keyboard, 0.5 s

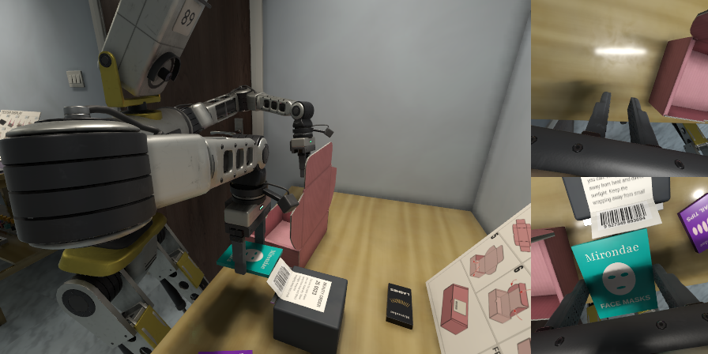R -31 326 448, 0 100 0, -36 0 -93, 84. L 135 298 857, 7 98 -19, -46 -13 -88, 24. Base. Camera 436, 0 34 94, 100 1 0

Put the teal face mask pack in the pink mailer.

R> d63 f2 w117 e6 x7
